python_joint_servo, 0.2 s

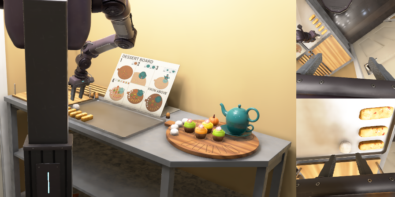R joints 53 19 -75 56 -54 -24 68, 572 -85 72, 18 16 -97, -67 74 0, 47. L joints 150 19 -137 83 -81 56 135, 513 191 591, 0 0 -100, 0 100 0, 110. Torso joints 909. Base. Camera -1384 -116 665, 94 -17 -29, -16 -99 5
right.servo_j([0.924, 0.338, -1.318, 0.979, -0.945, -0.418, 1.187])
right.gripper.move(0.047)
left.servo_j([2.614, 0.330, -2.393, 1.456, -1.416, 0.981, 2.349])
left.gripper.move(0.110)
torso.move(0.909)
base.move(0.000, 0.000, 0.000)

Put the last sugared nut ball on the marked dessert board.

right.servo_j([0.914, 0.336, -1.323, 0.965, -0.928, -0.412, 1.174])
left.servo_j([2.613, 0.330, -2.394, 1.455, -1.416, 0.981, 2.348])
